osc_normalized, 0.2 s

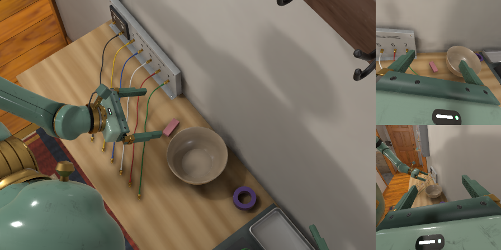R 377 -107 321, 29 95 -7, 94 -27 21, 110. L 380 346 127, 87 -28 -41, -30 -95 0, 110. Camera 100 -198 1344, 25 34 -91, 80 -60 -1

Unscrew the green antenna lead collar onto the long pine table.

[0.000, 0.000, 0.000, 0.000, 0.000, 0.000, -1.00, 0.024, 0.019, -0.016, 0.044, 0.037, 0.042, -0.64]
